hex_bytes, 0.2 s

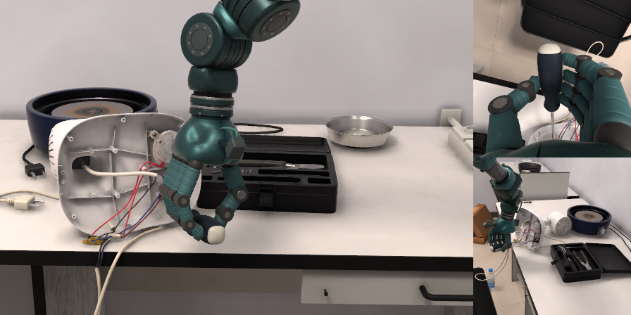R -39 422 945, -6 98 -19, -92 -13 -38, 24, tips 0 -24 145, 35 19 146, 12 20 146, -12 18 146, -35 16 146. Camera 510, 1 33 94, 100 -2 0

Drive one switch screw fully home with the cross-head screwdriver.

7FE7F77FE6D9801806ED4800800800800800800800800800800800800800800800
